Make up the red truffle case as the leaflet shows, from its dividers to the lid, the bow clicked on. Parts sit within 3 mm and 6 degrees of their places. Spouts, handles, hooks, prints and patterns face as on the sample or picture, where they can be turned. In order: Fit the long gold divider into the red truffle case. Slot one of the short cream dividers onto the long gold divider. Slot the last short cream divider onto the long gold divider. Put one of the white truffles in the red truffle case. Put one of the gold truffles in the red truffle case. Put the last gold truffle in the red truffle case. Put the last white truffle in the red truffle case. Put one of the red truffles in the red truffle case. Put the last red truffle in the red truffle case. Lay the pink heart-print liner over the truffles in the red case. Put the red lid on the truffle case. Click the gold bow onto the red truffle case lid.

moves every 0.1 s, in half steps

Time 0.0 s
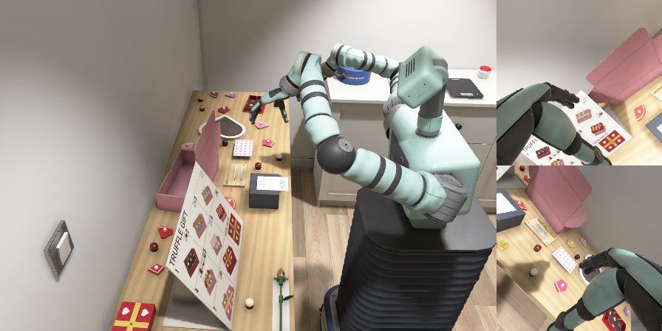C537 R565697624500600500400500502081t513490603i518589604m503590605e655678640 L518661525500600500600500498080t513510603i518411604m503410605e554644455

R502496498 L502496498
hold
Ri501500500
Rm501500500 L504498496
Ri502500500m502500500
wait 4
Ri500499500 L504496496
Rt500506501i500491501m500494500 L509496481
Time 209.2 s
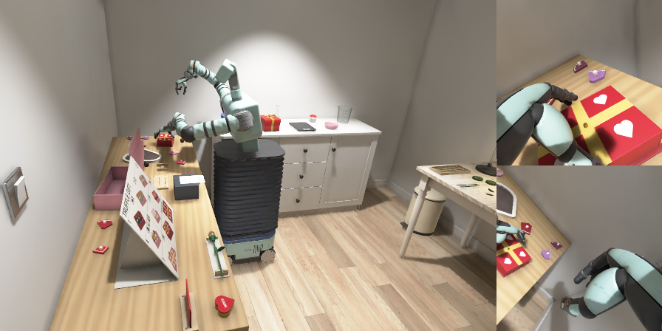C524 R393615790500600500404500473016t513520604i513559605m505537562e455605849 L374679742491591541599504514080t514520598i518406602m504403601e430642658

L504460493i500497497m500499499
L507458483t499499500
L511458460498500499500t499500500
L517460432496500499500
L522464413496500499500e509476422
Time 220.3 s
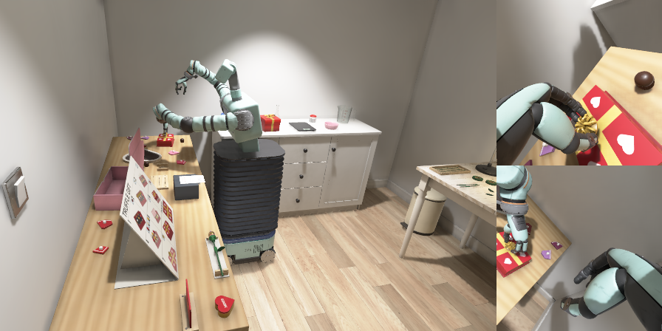C524 R393615790500600501404500473016t513520604i513559605m505537562e455605849 L376673743500600500513500401027t513481604i517442605m503441605e428632669

L502500499
L505504497
L505506497
L505506497502502501500
L505508497
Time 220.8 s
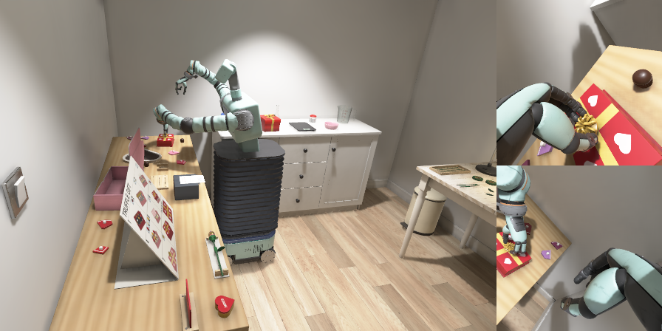C524 R393615790500600500404500473016t513520604i513559605m505537562e455605849 L376675743500600501512501401027t513481604i517442605m503441605e428633668

L503508497
L502508499
L502508499
L504508499
L502512499
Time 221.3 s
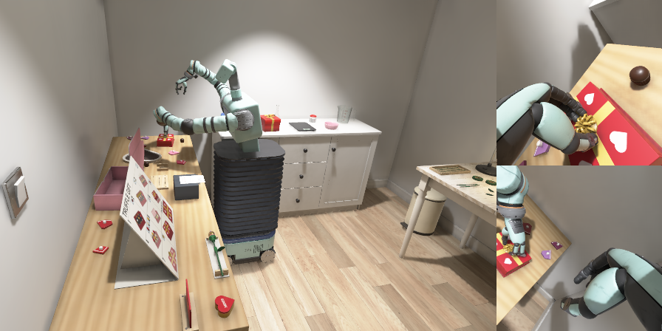C524 R393614790500600500404500473016t513520604i513559605m505537562e455605849 L376677743500600501512501401027t512481604i517442605m503441605e429635669

L502516499
hold
L501512498
L501506498
L503502497
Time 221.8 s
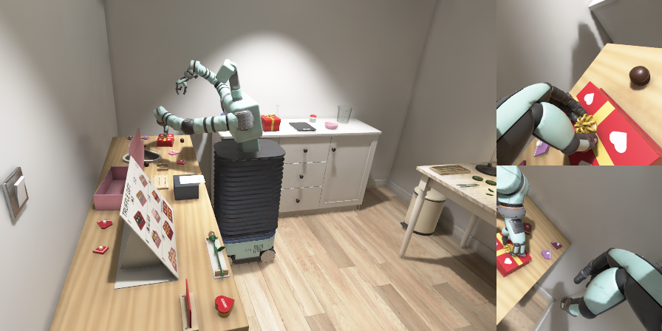C524 R393615790500600501404500473016t513520604i513559605m505537562e455605849 L376677743500600501512501401027t512481604i517442605m503441604e429635669

L503498497
hold
hold
Lt501490498i500506499m500502500
Lt500497500i500502500m500501500
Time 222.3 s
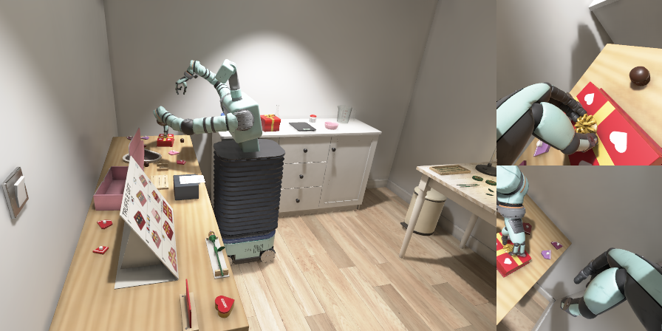C524 R393615790500600500404500473016t513520604i513559605m505537562e455605849 L376677743500600501512501401029t512482605i517441606m503440605e429635668

Lt500501500i500499500m500499500
Lt500501500i500499500m500499500
Lt500502500i500498500m500498500
Lt500503500i500498500m500497500
Lt500507500i500492500m500494500
Lt500509500i500490500m500494500
Lt501509500i500490499m500495500
L502498499t501508500i500493499
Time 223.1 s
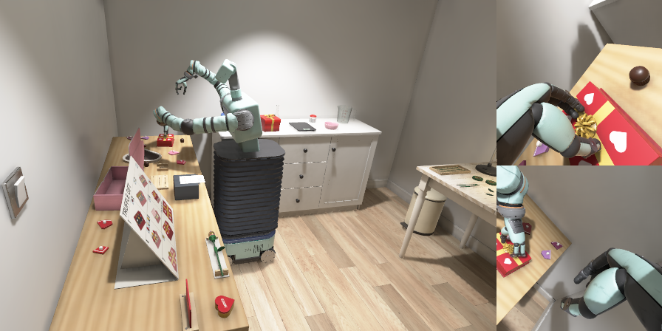C524 R393615790500600500404500473016t513520604i513559605m505537562e455605849 L376677743500600501512501401045t512489604i517431605m503433605e429635668

Li500498500
Li500502500
L503494497t500502500
L503478497t500494500i500503500m500501500
L507456498t500487499i500505500m500503500
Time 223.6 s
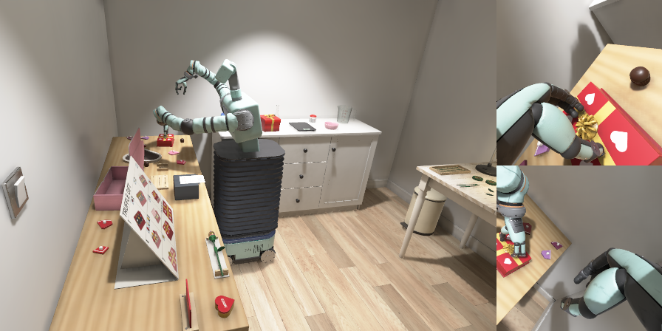C524 R393615790500600500404500473016t513520604i513559605m505537562e455605849 L376675743500600501512501401049t513493604i517431605m503432605e429634668

L517436499t500483499i500508500m500504500e492464485
L532424496t500499500i500501500m500499500e493458471
L554428492t500507500i500497500m500497500
L567440490
L557458491t500505500
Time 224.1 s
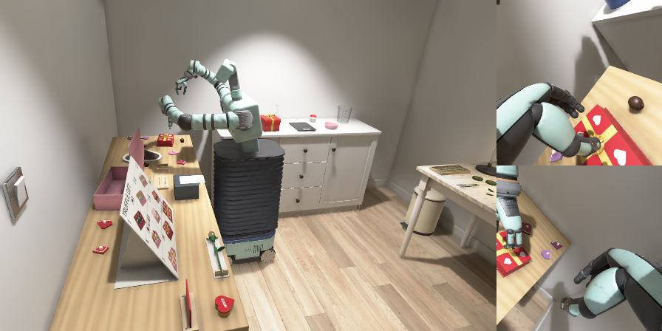C524 R393614790500600500404500473016t513520604i513559605m505537562e455605849 L386658742499600501512501401043t513488604i517433605m503432605e427625658

L537472494
L519484497
hold
hold
hold
hold
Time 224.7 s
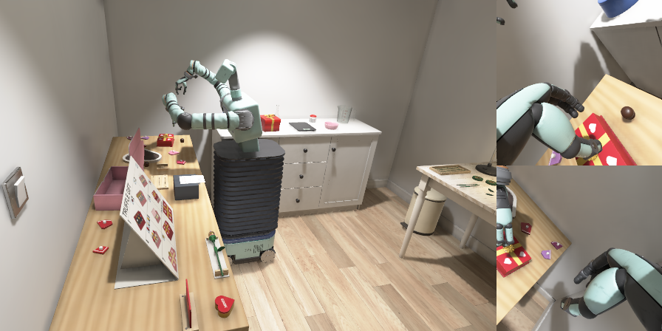C524 R393615790500600500404500473016t513520604i513559605m505537562e455605849 L391654741500600501512501401046t513490604i517432605m503431605e427623655

hold
L503498497
hold
L503496497
hold
hold
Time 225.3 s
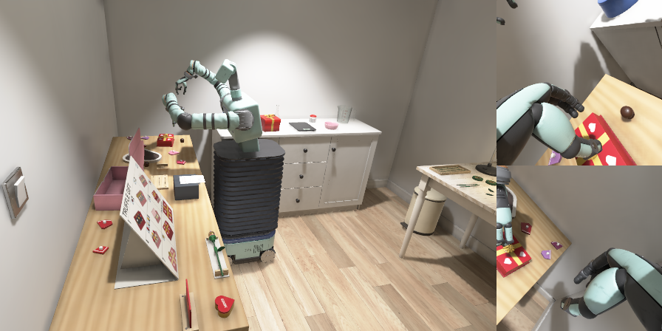C524 R393615790500600500404500473016t513520604i513559605m505537562e455605849 L391654741500600501512501401046t513490604i517432605m503431605e427623654

hold
hold
hold
hold
hold
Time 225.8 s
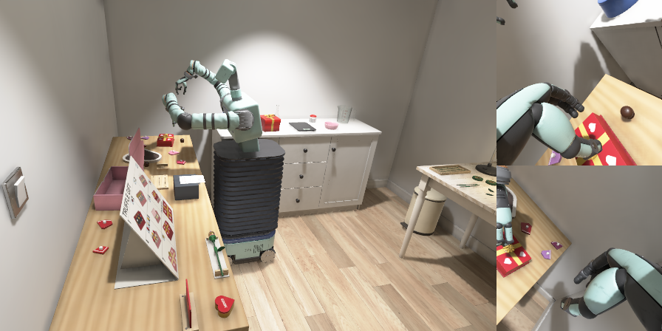C524 R393615790500600500404500473016t513520604i513559605m505537562e455605849 L391654741500600501512501401046t513490604i517432605m503431605e427623654

done
